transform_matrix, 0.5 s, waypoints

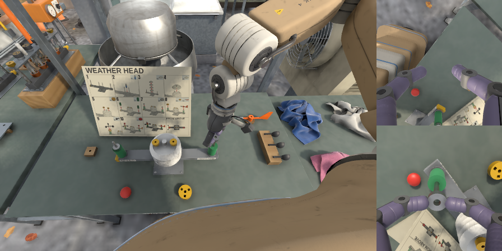R 292 -203 169, -1 0 -100, -50 87 0, 18, tips 0 -20 130, 0 14 131. L 317 414 265, 0 0 -100, 94 34 0, 33, tips 0 25 146, 0 -24 146. Base. Camera 84 -26 598, 55 -22 -81, -37 -93 0
right matrix: -0.867 -0.499 -0.006 0.292 -0.499 0.867 0.002 -0.203 0.004 0.005 -1.000 0.169; gripper: 0.018; thumb: 0.000 -0.020 0.130; index: 0.000 0.014 0.131
left matrix: -0.344 0.939 0.002 0.317 0.939 0.344 0.001 0.414 0.001 0.002 -1.000 0.265; gripper: 0.033; thumb: 0.000 0.025 0.146; index: 0.000 -0.024 0.146
base: 0.000 0.000 0.000

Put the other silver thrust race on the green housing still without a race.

right matrix: -0.867 -0.499 -0.006 0.293 -0.499 0.867 0.002 -0.205 0.004 0.005 -1.000 0.169; gripper: 0.003; thumb: 0.000 -0.016 0.128; index: 0.000 0.007 0.127
left matrix: -0.344 0.939 0.001 0.317 0.939 0.344 0.001 0.414 0.000 0.002 -1.000 0.265
